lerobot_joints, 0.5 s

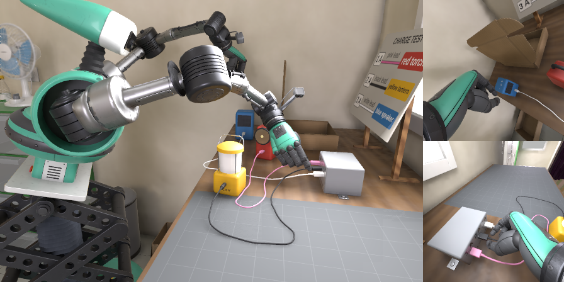R joints 131 26 -127 80 -104 99 0, 668 -288 54, 52 -28 -81, -50 -87 -2, 5, tips 15 33 125, 15 61 125, 7 44 75, -10 40 66, -21 39 60. L joints 147 20 -103 84 84 -99 74, 600 84 252, -3 20 -98, -93 -36 -4, 0, tips 15 -38 124, 17 -57 125, 6 -43 74, -10 -40 66, -22 -39 59. Torso joints 105. Base. Camera 182 -910 351, 30 91 -29, 95 -32 -1
{"right_j1.pos": 131.3, "right_j2.pos": 26.1, "right_j3.pos": -126.6, "right_j4.pos": 80.2, "right_j5.pos": -103.5, "right_j6.pos": 99.2, "right_j7.pos": -0.4, "right_grip.pos": 5, "right_thumb_x.pos": 15.2, "right_thumb_y.pos": 32.5, "right_thumb_z.pos": 124.6, "right_index_x.pos": 15.5, "right_index_y.pos": 61.0, "right_index_z.pos": 125.1, "right_middle_x.pos": 6.6, "right_middle_y.pos": 43.8, "right_middle_z.pos": 74.7, "right_ring_x.pos": -9.8, "right_ring_y.pos": 40.3, "right_ring_z.pos": 66.0, "right_little_x.pos": -21.3, "right_little_y.pos": 39.2, "right_little_z.pos": 59.8, "left_j1.pos": 147.4, "left_j2.pos": 20.3, "left_j3.pos": -102.7, "left_j4.pos": 84.4, "left_j5.pos": 84.2, "left_j6.pos": -98.7, "left_j7.pos": 73.9, "left_grip.pos": 0, "left_thumb_x.pos": 15.2, "left_thumb_y.pos": -37.8, "left_thumb_z.pos": 124.3, "left_index_x.pos": 16.5, "left_index_y.pos": -56.5, "left_index_z.pos": 125.2, "left_middle_x.pos": 6.4, "left_middle_y.pos": -43.4, "left_middle_z.pos": 74.4, "left_ring_x.pos": -9.7, "left_ring_y.pos": -40.3, "left_ring_z.pos": 65.6, "left_little_x.pos": -21.6, "left_little_y.pos": -39.5, "left_little_z.pos": 59.2, "t1.pos": 104.9, "forward.pos": 0.0, "left.pos": 0.0, "turn_left.pos": 0.0}

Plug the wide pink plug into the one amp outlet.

{"right_j1.pos": 130.6, "right_j2.pos": 26.0, "right_j3.pos": -126.8, "right_j4.pos": 80.0, "right_j5.pos": -103.8, "right_j6.pos": 98.7, "right_j7.pos": 0.0, "right_grip.pos": 2, "right_thumb_x.pos": 15.2, "right_thumb_y.pos": 36.5, "right_thumb_z.pos": 124.6, "right_index_x.pos": 15.5, "right_index_y.pos": 59.0, "right_index_z.pos": 126.1, "right_middle_x.pos": 6.6, "right_middle_y.pos": 43.7, "right_middle_z.pos": 74.7, "right_ring_x.pos": -9.7, "right_ring_y.pos": 40.2, "right_ring_z.pos": 66.5, "right_little_x.pos": -20.7, "right_little_y.pos": 38.8, "right_little_z.pos": 59.8, "left_j1.pos": 147.4, "left_j2.pos": 20.3, "left_j3.pos": -102.7, "left_j4.pos": 84.4, "left_j5.pos": 84.2, "left_j6.pos": -98.7, "left_j7.pos": 73.9, "left_grip.pos": 0, "left_thumb_x.pos": 15.3, "left_thumb_y.pos": -37.4, "left_thumb_z.pos": 124.3, "left_index_x.pos": 16.5, "left_index_y.pos": -56.7, "left_index_z.pos": 125.2, "left_middle_x.pos": 6.4, "left_middle_y.pos": -43.4, "left_middle_z.pos": 73.9, "left_ring_x.pos": -9.7, "left_ring_y.pos": -40.3, "left_ring_z.pos": 65.8, "left_little_x.pos": -21.4, "left_little_y.pos": -39.5, "left_little_z.pos": 59.3, "t1.pos": 104.9, "forward.pos": 0.1, "left.pos": 0.0, "turn_left.pos": 0.0}
